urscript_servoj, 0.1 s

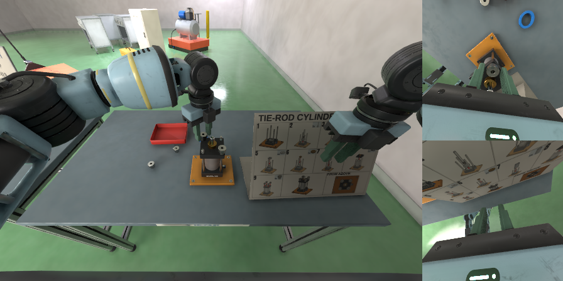R joints 114 64 -68 120 99 -107 -119, 417 -310 220, 0 1 -100, -7 -100 -1, 26. L joints 124 12 -92 76 97 -92 -75, 550 29 174, 0 0 -100, 65 -76 0, 35. Torso joints 414. Base. Head 0 45. Camera 191 0 503, 71 0 -71, 0 -100 0
servoj([1.9821, 1.1184, -1.1882, 2.0904, 1.7338, -1.8699, -2.0820]) # right
rq_move(196) # right
servoj([2.1558, 0.2118, -1.5987, 1.3349, 1.6968, -1.6036, -1.3145]) # left
rq_move(174) # left
set_torso([0.414])
set_base([0.000, 0.000, 0.0000])
set_head([0.0045, 0.7861])

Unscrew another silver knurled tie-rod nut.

servoj([1.9809, 1.1183, -1.1889, 2.0900, 1.7328, -1.8690, -2.0825]) # right
servoj([2.1377, 0.2121, -1.5726, 1.3355, 1.6738, -1.6208, -1.8092]) # left
